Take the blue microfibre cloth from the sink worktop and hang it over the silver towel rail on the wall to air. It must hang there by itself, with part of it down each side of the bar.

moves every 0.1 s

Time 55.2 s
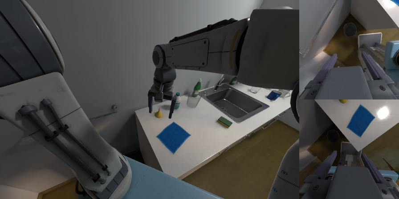C540 R513586326500600500594500466080e545508261 L405589318500600500594500465080e462505277

L500500500500500500468
R507500502 L506503502500499500500
R517500505 L516508506500496500500
R533500508 L531514511500493500500
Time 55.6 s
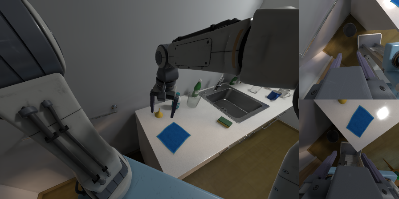C540 R516586327500600500594500466080e546508261 L408591320500600500595500468048e463505276

R547500511 L543520515500491500500
R556500512 L551524518500489500500
R561500512 L555527519500488500500
R563500510 L557527519500487500500
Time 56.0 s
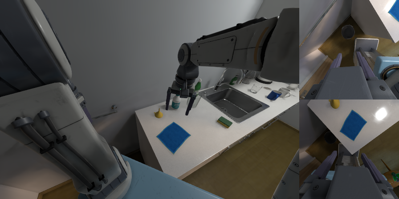C540 R535586331499600500594500466080e550508261 L426599326499600499598500480048e467505274

R565499508 L557528519501487500500
R565500506 L558528519501487499500
R565500504 L558528518501487499500
R563500502 L558528516500487499500
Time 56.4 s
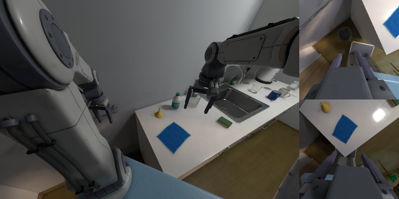C540 R558586333499600500594501466080e555508261 L446609333499600500600501496048e467505275

R562500500 L559528514500487499500
R553500499 L559528512500487499500
R542500498 L560528511501487499500
R527500498 L560528509501487499500
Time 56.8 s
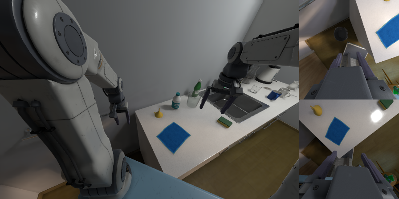C540 R576586333499600500594501466080e560508263 L466619337499600500599501512048e468506282

L560528507501488499500
L560528505500488499500
L560528504500487499500
L560529503500487499500
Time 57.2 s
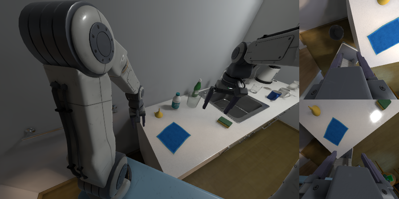C540 R578586333500600500594500466080e561508263 L487629338499600500596501526048e474508293

L560530502500487499500
L559533501500487499500
L557536502500487499500
L554540502500487499500
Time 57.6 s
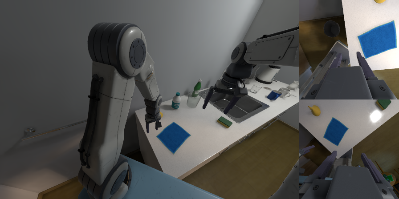C540 R578586333500600500594500466080e561508263 L507640339499600500591501541048e486513304

L551543503501487499500
L548546504501486499500
L546549505500486499500
L541551505500487499500
